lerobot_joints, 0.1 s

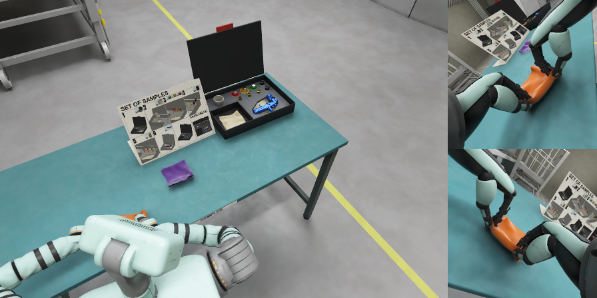R joints 36 18 -54 114 35 -109 110, 420 11 41, 10 19 -98, 99 -5 9, 0, tips 14 35 102, 16 47 104, 3 46 103. L joints 52 56 -68 117 49 -53 73, 443 90 42, -1 -21 -98, -87 48 -9, 1, tips 13 -33 105, 19 -43 106, 4 -49 104. Torso joints 285. Base. Camera -248 -93 1180, 62 -24 -75, -36 -93 0
{"right_j1.pos": 36.1, "right_j2.pos": 18.5, "right_j3.pos": -54.4, "right_j4.pos": 113.9, "right_j5.pos": 35.0, "right_j6.pos": -108.9, "right_j7.pos": 109.6, "right_grip.pos": 0, "right_thumb_x.pos": 14.2, "right_thumb_y.pos": 35.2, "right_thumb_z.pos": 102.3, "right_index_x.pos": 16.5, "right_index_y.pos": 47.3, "right_index_z.pos": 104.2, "right_middle_x.pos": 3.0, "right_middle_y.pos": 46.1, "right_middle_z.pos": 103.4, "left_j1.pos": 52.1, "left_j2.pos": 55.7, "left_j3.pos": -68.4, "left_j4.pos": 116.7, "left_j5.pos": 49.0, "left_j6.pos": -53.0, "left_j7.pos": 73.1, "left_grip.pos": 1, "left_thumb_x.pos": 13.3, "left_thumb_y.pos": -32.7, "left_thumb_z.pos": 105.2, "left_index_x.pos": 19.4, "left_index_y.pos": -43.3, "left_index_z.pos": 105.9, "left_middle_x.pos": 4.0, "left_middle_y.pos": -49.3, "left_middle_z.pos": 104.2, "t1.pos": 284.8, "forward.pos": 0.0, "left.pos": 0.0, "turn_left.pos": 0.0}

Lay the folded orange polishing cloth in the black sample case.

{"right_j1.pos": 37.5, "right_j2.pos": 19.1, "right_j3.pos": -51.7, "right_j4.pos": 115.6, "right_j5.pos": 39.0, "right_j6.pos": -111.0, "right_j7.pos": 108.2, "right_grip.pos": 0, "right_thumb_x.pos": 15.0, "right_thumb_y.pos": 46.9, "right_thumb_z.pos": 97.3, "right_index_x.pos": 16.7, "right_index_y.pos": 38.5, "right_index_z.pos": 100.7, "right_middle_x.pos": 3.2, "right_middle_y.pos": 43.8, "right_middle_z.pos": 102.4, "left_j1.pos": 54.6, "left_j2.pos": 55.8, "left_j3.pos": -67.5, "left_j4.pos": 117.8, "left_j5.pos": 52.0, "left_j6.pos": -56.3, "left_j7.pos": 75.4, "left_grip.pos": 0, "left_thumb_x.pos": 15.3, "left_thumb_y.pos": -55.3, "left_thumb_z.pos": 95.5, "left_index_x.pos": 15.9, "left_index_y.pos": -28.0, "left_index_z.pos": 98.7, "left_middle_x.pos": 4.0, "left_middle_y.pos": -45.4, "left_middle_z.pos": 102.9, "t1.pos": 284.2, "forward.pos": 0.0, "left.pos": 0.0, "turn_left.pos": 0.0}
